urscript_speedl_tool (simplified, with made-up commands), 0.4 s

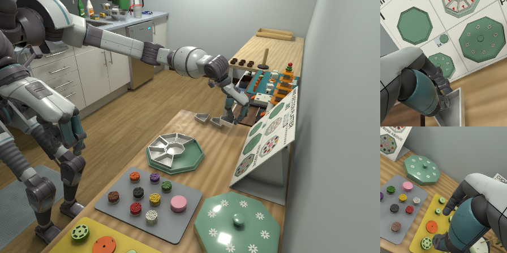R -281 363 450, 0 100 0, 92 0 -40, 28, tips 21 25 153, 22 91 155, 9 54 93. L 230 564 933, -2 100 0, -96 -2 26, 0, tips 21 -49 153, 34 -66 154, 10 -67 154. Base. Camera 647, 3 55 84, 100 -5 0

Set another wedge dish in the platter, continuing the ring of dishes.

right: speedl(in_tool([0.000, 0.000, 0.000, 0.00, 0.00, 0.00]), a=5)
right: rq_move(196)
right: set_thumb([0.000, 0.000, 0.000])
right: set_index([0.000, 0.000, 0.000])
right: set_middle([0.000, 0.000, 0.000])
left: speedl(in_tool([0.208, 0.156, 0.003, 0.01, 0.01, -0.71]), a=5)
left: rq_move(255)
left: set_thumb([0.000, 0.000, 0.000])
left: set_index([0.000, 0.000, 0.000])
left: set_middle([0.000, 0.000, 0.000])
set_base([0.000, 0.000, 0.000])
